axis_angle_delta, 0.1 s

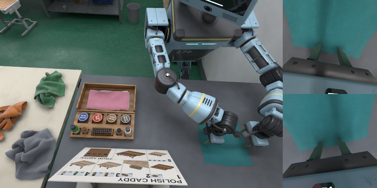R 611 -7 25, 1 0 -100, 99 -13 1, 49. L 635 193 25, 0 0 -100, -99 12 0, 52. Base. Camera 800 -399 770, -54 8 -84, 7 100 4

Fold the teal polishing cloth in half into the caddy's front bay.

right position: 0.0 0.0 -0.6; rotation: 0.16 -0.94 0.30 0.1
left position: 0.0 0.0 -0.6; rotation: 0.11 -0.78 0.62 0.1
base: 0.0 0.0 0.0
